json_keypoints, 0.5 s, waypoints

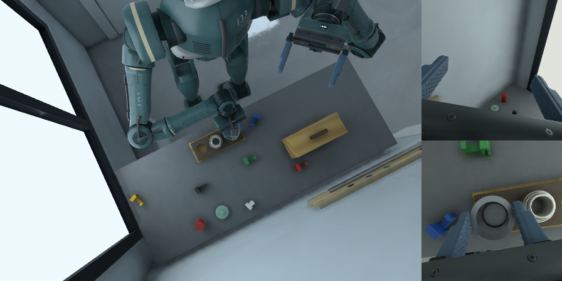R 374 -30 112, 40 7 -91, 17 -98 0, 56. L 359 123 577, 76 -64 -7, -64 -74 -20, 110. Base. Camera 504 -159 1213, -11 3 -99, 33 94 -1
{"right": {"points": [325.1, -38.8, 221.1, 366.9, 7.3, 111.8, 380.1, -67.2, 111.6]}, "left": {"points": [267.0, 199.8, 585.0, 317.2, 74.7, 563.3, 400.4, 171.0, 589.9]}, "base": [0.0, 0.0, 0.000]}

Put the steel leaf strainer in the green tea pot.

{"right": {"points": [325.5, -38.7, 189.4, 368.3, 2.4, 80.1, 379.7, -62.2, 79.9]}, "left": {"points": [267.0, 199.8, 585.0, 317.1, 74.7, 563.3, 400.3, 171.0, 590.0]}, "base": [-0.3, -0.1, 0.000]}
